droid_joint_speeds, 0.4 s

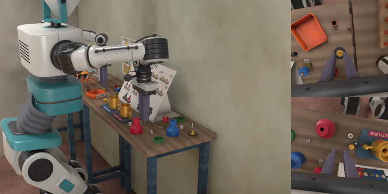R joints 104 47 -117 121 -90 71 -107, 375 -190 37, 0 0 -100, 2 100 0, 23. L joints 98 69 -109 107 89 -78 36, 426 365 39, 1 0 -100, 2 100 0, 24. Torso joints 254. Base. Camera -354 -1477 629, 47 82 -32, 87 -50 0

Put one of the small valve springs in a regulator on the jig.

[-0.09, -0.03, -0.03, -0.04, -0.09, -0.06, 0.02, 0.82, 0.00, 0.00, 0.00, 0.00, 0.00, 0.00, 0.00, 0.81, 0.000, 0.000, 0.000, 0.000]
